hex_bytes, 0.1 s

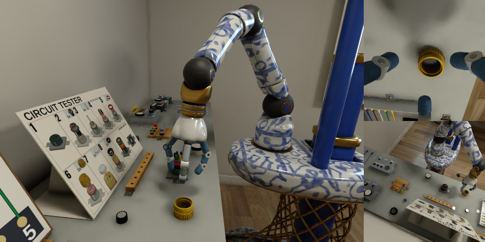R 14 285 489, -11 99 -8, 81 4 -58, 67, tips 0 -41 146, 36 21 146, -36 21 146. Base. Camera 390, 1 29 96, 100 -3 0

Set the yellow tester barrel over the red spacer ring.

7A78508A17CB87C76986C800800800800800800800800800800800800
